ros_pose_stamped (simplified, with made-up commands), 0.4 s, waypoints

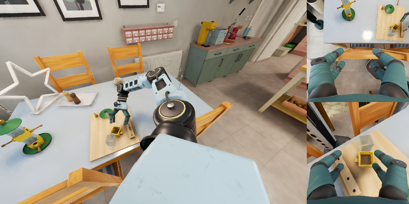R 413 -379 121, -13 73 -67, 99 16 0, 74, tips 19 -45 131, 19 45 131, -19 45 131, -19 -45 131. L 515 116 437, 32 -32 -89, -71 -71 0, 65, tips 18 41 131, 19 -40 131, -19 -40 131, -19 40 131. Base. Head -72 44. Camera 79 -80 683, 22 -68 -70, -95 -31 0
right_pose: {position: {x: 0.4129, y: -0.3789, z: 0.1211}, orientation: {x: -0.591, y: -0.696, z: -0.262, w: 0.313}}
right_gripper: {position: 0.0737}
right_thumb: {thumb_x: 0.0186, thumb_y: -0.0449, thumb_z: 0.1313}
right_index: {index_x: 0.0186, index_y: 0.0451, index_z: 0.1310}
right_middle: {middle_x: -0.0186, middle_y: 0.0447, middle_z: 0.1311}
right_ring: {ring_x: -0.0186, ring_y: -0.0446, ring_z: 0.1314}
left_pose: {position: {x: 0.5154, y: 0.1161, z: 0.4374}, orientation: {x: 0.898, y: -0.373, z: 0.217, w: 0.089}}
left_gripper: {position: 0.0651}
left_thumb: {thumb_x: 0.0185, thumb_y: 0.0408, thumb_z: 0.1310}
left_index: {index_x: 0.0186, index_y: -0.0404, index_z: 0.1311}
left_middle: {middle_x: -0.0186, middle_y: -0.0403, middle_z: 0.1310}
left_ring: {ring_x: -0.0186, ring_y: 0.0404, ring_z: 0.1311}
base: {forward: 0.0000, left: 0.0000, turn_left: 0.000}
head: {pan: -1.251, tilt: 0.770}

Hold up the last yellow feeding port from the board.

right_pose: {position: {x: 0.4448, y: -0.3792, z: 0.0907}, orientation: {x: -0.596, y: -0.694, z: -0.265, w: 0.306}}
right_thumb: {thumb_x: 0.0186, thumb_y: -0.0446, thumb_z: 0.1312}
right_index: {index_x: 0.0186, index_y: 0.0448, index_z: 0.1317}
right_middle: {middle_x: -0.0186, middle_y: 0.0445, middle_z: 0.1311}
right_ring: {ring_x: -0.0186, ring_y: -0.0444, ring_z: 0.1313}
left_pose: {position: {x: 0.5160, y: 0.1162, z: 0.4372}, orientation: {x: 0.898, y: -0.373, z: 0.217, w: 0.089}}
left_gripper: {position: 0.0655}
left_thumb: {thumb_x: 0.0185, thumb_y: 0.0410, thumb_z: 0.1310}
left_index: {index_x: 0.0186, index_y: -0.0408, index_z: 0.1308}
left_middle: {middle_x: -0.0186, middle_y: -0.0407, middle_z: 0.1304}
left_ring: {ring_x: -0.0186, ring_y: 0.0406, ring_z: 0.1305}
